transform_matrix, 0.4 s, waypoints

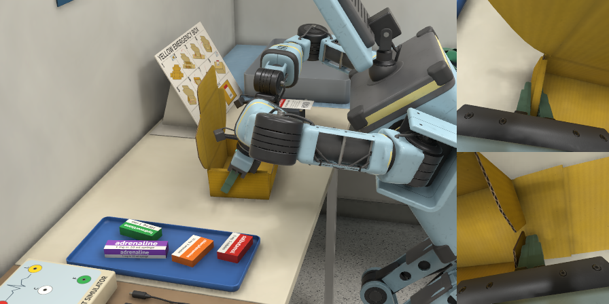R 458 -139 873, 8 9 -99, 0 -100 -9, 0. L 523 105 882, 48 -1 -88, -1 -100 1, 8. Base. Camera 224 1590 1690, 17 -89 -42, -98 -17 -4
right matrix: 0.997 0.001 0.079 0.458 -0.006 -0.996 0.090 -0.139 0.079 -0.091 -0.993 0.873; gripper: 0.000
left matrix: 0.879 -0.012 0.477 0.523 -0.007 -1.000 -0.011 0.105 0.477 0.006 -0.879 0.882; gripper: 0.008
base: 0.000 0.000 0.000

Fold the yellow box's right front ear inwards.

right matrix: 1.000 -0.007 -0.012 0.435 -0.006 -0.996 0.093 -0.082 -0.013 -0.093 -0.996 0.872
left matrix: 0.884 -0.011 0.467 0.525 -0.005 -1.000 -0.014 0.107 0.467 0.010 -0.884 0.867; gripper: 0.000
